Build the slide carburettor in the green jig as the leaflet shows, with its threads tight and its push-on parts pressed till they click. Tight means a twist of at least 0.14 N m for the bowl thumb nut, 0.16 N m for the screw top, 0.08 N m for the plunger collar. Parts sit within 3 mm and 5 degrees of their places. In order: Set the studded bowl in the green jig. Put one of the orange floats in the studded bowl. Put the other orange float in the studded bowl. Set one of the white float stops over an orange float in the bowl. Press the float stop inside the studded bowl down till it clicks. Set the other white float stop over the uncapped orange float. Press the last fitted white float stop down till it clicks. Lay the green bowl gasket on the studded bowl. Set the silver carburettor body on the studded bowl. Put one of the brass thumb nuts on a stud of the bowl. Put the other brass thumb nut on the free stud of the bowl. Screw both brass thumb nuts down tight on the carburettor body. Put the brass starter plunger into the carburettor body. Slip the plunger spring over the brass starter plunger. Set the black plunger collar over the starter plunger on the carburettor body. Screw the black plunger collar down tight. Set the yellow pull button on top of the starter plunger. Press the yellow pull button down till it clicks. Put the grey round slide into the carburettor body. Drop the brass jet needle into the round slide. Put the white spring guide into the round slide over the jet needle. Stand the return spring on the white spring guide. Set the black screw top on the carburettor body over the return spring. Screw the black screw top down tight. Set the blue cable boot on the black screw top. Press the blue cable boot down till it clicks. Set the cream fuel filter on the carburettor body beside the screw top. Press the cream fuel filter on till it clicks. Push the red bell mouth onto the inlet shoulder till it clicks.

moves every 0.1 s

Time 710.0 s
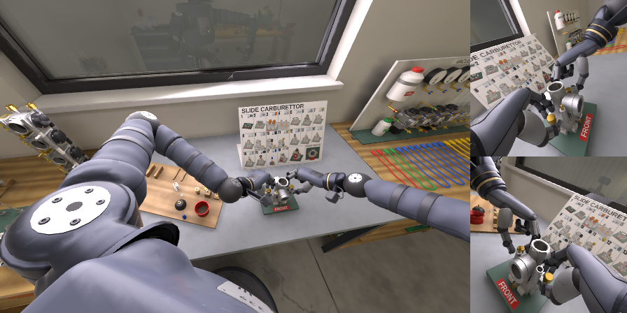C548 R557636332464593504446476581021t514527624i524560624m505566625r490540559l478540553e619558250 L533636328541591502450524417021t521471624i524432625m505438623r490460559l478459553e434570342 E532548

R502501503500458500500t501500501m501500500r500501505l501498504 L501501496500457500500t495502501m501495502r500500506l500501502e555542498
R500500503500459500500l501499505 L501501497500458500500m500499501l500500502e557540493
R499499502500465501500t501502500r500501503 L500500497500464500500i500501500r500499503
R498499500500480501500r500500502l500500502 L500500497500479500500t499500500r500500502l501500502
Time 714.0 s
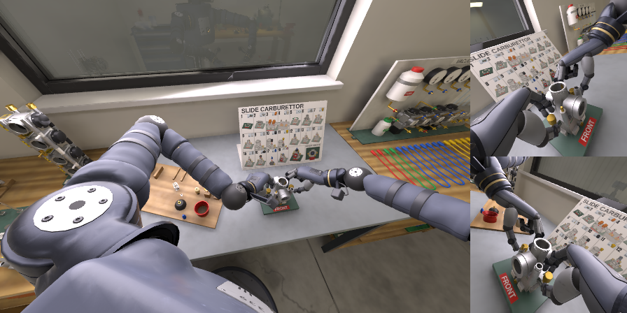C548 R557636332465594499435477573022t511528624i524562624m506568626r490541559l478540553e618562252 L533635328541591508463524411024t520472624i524433625m506434624r490459559l478460555e438573342 E532548

R500500503500459501500m500498500l500499505 L501501497500458500500t496501500l500500502
R499499502500464501500r500500502 L501500497500463500500r500500502
R498499501500478500500t501501500r500500502l500500503 L500500497500478501500t499500500i500501500r500500502e532520492
Ri500501500r500500502 L500500498500491501500t499500500r500500502l500500502
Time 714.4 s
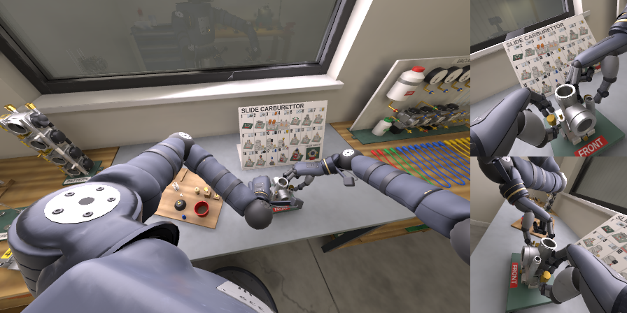C548 R557636332469593482409476533023t514527624i524564625m506566626r490541564l478539558e605568263 L533636327532591526509524403025t516473624i524433625m506433625r490460563l478461556e457586338 E532548

Ri500502500r500500502l501500502 Lr500500502
R499500497r500500502 Lr500500502
R499500498i500503500 Lr500500502l501500502
Ri501502500m500498499
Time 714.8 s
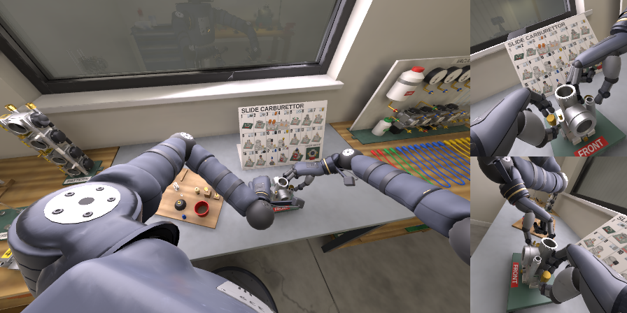C548 R558636332469593482409476533023t515528624i523565625m506566626r490541566l479539560e605568264 L533636327531591526510524403025t515473624i524434625m506433625r490460565l478461559e458587338 E532548

R499500499500498500500t500505500i501497500m500494499 L500500499500498500500t500495500i500504500m500504500
R499500499500494500500 L500500499500495500500
R499501499499492500500m500495500 L500500499500492500500i500505500m500505500
R499501500500491500500t501499500i500497500m500496500 L502500498500492499500t500496500i500505500m500505500e517498500
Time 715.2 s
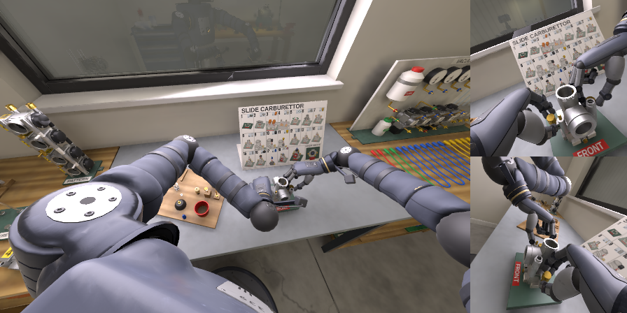C548 R558636332470593479406475525016t514531625i524562625m506560625r490541566l479539560e602569266 L533636327529591528518524405016t515469624i524437625m506438625r490460566l479461559e460588337 E532548

R499501500500491499500i500496500m500501500 L505501494499493499500t500496500i499500500m500505500e539466511
R499501499500493499500m500501500 L501500499500493500500t500496500m500499500e549441515
R501500499500498500500i500496500 L499499502501497501500t500496500m500501499e532453510
R501500498500506500500t500503499i499500500m501500500 L499499502500505501500t500498499i500503499m500503499e506476505
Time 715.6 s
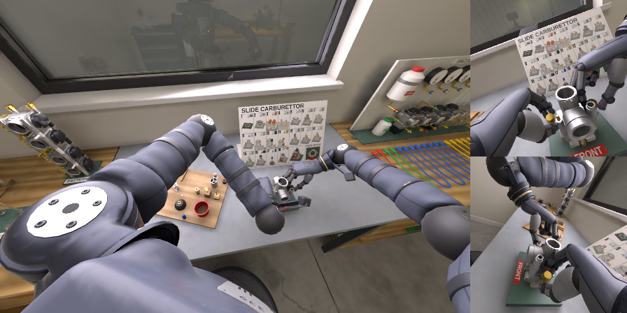C548 R557636332472593478405476519016t515529624i524559626m506560625r490541566l479539560e598570269 L533636327528591531524524406015t515466625i523436626m506437626r490460566l479461559e475572342 E532548

R501500499500519500500t501512497i499496498m500495498r500500499l500501498 L497500502499518501500t501488496i499507498m500507497r500500498l500500499e478488507
R500500499500529500500t501520494i498492497m500491496r500500497l500500497 L497500503500529500500t502479492i499512496m499512495r500500497l500500497e455493509
R501499497500534500500t502525491i498488496m499488495l501500497e540486464 L498500502500534500500t502474490i498513496m499513495e441496507
R501499497500535500500t503523492i498490496r500500497l501500497 L498499502500535500500i498513496m499511496r500500497e436493503
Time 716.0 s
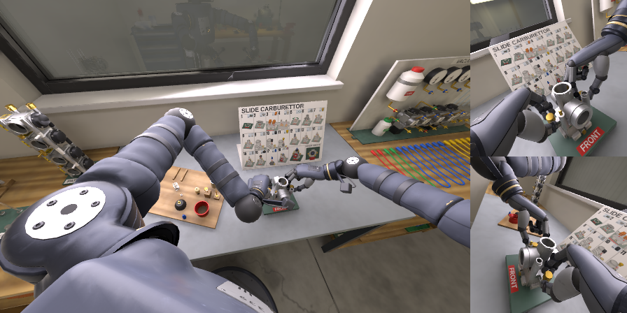C548 R558636332466593488417477551011t513532624i524557625m507560625r490541563l479539557e612566258 L533636327536591519490524403010t518465624i524438625m506440624r490460563l479461557e460569345 E532548

R500499498500536501500t504515495i499494498m499491496r500500497 L499499502500536499500t499476490r500500497l501499498
R499499499501536500500t507515495m499489495l500500498 L499499502500536499500l501499498e445480497
R499499499501535500500t509518494m499487494r499500497l500500498 L500499501500536500500t495476490m501508497r500500497l501499498e450484493
R499499499501535500500t511521493i498496498m499485493l500500498 L500499501499535500500m501506498l500500498e455488491
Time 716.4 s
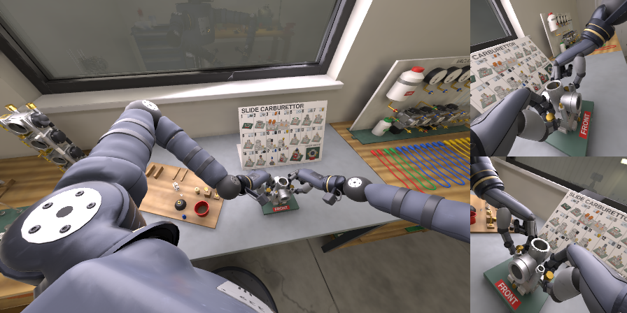C548 R557636331465593509459476588009t513534623i523553624m506561626r490540560l479539554e620556249 L533636328540592497439524424007t524463624i524438625m505444623r490460560l479460554e437562344 E532548

R499499500501534500500i498495498r500501497l500501498 L500499501499534499500t491477490i498513495r500499497l500500498
R501499500501529500500t504516495i499498500l500501498e488473515 L500499501499529499500t489477489m501502500l500500498
R503499500500517500500t500510496i500498499r500501498 L500499500499517499500
Rt500514495i500497499m499484492l500501499 L502498497499507500500t487478490i498516495m501500501r499499498l500499498
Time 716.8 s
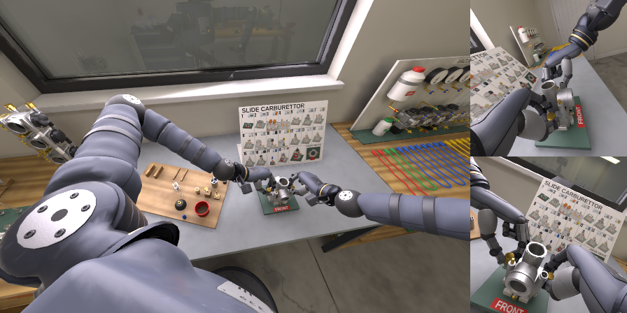C548 R557636330469593519489476597005t517536623i522551623m507561626r490541557l479540552e617544254 L533636328538591484418524448006t524462624i524437626m505446622r490459557l479460552e428557341 E532548

Rt501517494i499496498m498482491r499501499l500501499
R503500501501501499500t501519493 L501499496t485479490r500499499
Ri499496498m498481490r500501499l500501499
Rr500501499
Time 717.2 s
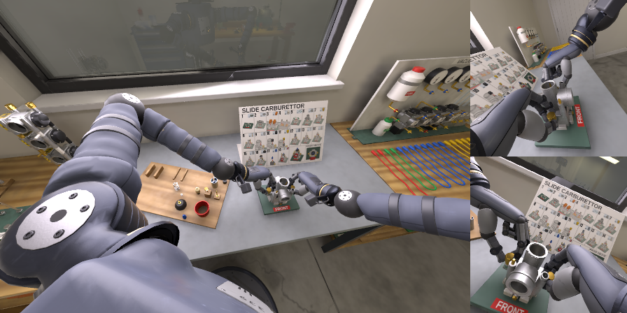C548 R557636330469593520489476596004t516537623i522550622m503561626r490542556l478542551e617544254 L533635328537591484418524448007t518462624i526436627m506444623r490458556l478459551e429556341 E532548

hold
hold
Lt504487495i495520492m500504500r499499500
Rt501516494m503483491 Lt511485495i496516495m499509497
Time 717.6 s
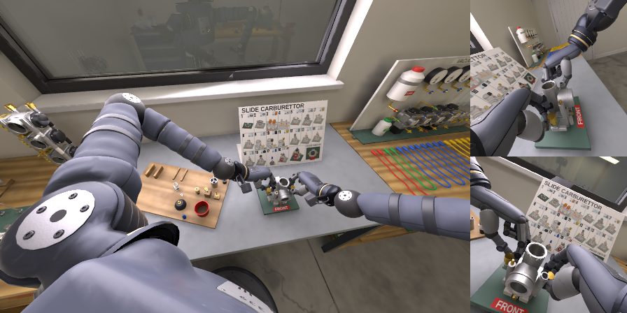C548 R557636330469593520489476596004t516537623i522550622m502560626r490543556l478542551e616544254 L533635329537591484418524449000t505453619i525438626m506443624r490458556l478459551e428556341 E532548

R503501502500499499500t500507498i500499499m502493497 L500500496499498499500t511492498i497512496m499507497r500500501l500500501
R504501502500497499500t499500500i500501500m499500500 L500500496499496500500t510505502i498503498m500498499r500501504l501502503
R503500502501491499500t499498500i500502500m497501500 L501500496499490500500t509516504i499497499m501490501r500502508l501502505
R503500503501483500500t499497500i500503501m498503500 L501500496499482500500t509519504i499496499m501489501l501502507
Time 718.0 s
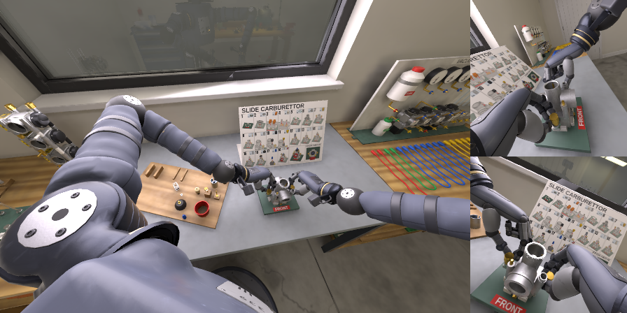C548 R557635331468593517479476595007t517535623i523552623m502562626r490543556l478542551e617545253 L533635328539591487423524441010t510462622i524436625m506439624r490459562l479461555e429558341 E532548

R503501504501473500500t499496500i500504500m499504500 L502501494499472500500t508520504i499495500
R503501504500464500500t498494500i501510501m501504499r500500503l500499503 L502501495500463500500t506512502i499496500r500500502
R504501503500459499500t498493501i501511502m503502500r500499504 L501501496500459500500t501503500i500499500r500500502
R504501503500458500500t498496501i501510502m503501500r500498507l501498506 L500501497500457500500t499498500l500500501
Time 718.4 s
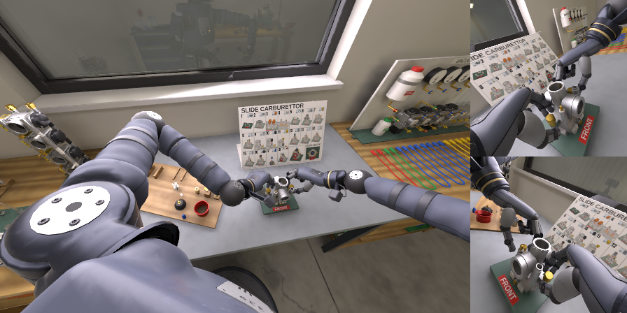C548 R557636332465594498435477572021t516528624i524562624m504566626r490542559l478541553e618559251 L533635328540591508463524410029t517476625i524432625m506433625r490459565l479461559e437570342 E532548

R501500503500458501500m503500500l500499503 L500500497500457500500
R499500503500460501500r500500504l500500503 L501500496500459500500t499497500i500501500e555539490
R498499501500472500500t500501500r500500502l500500502 L501500496500471500500e541525491
R498499499500488500500r500500502 Le519511495
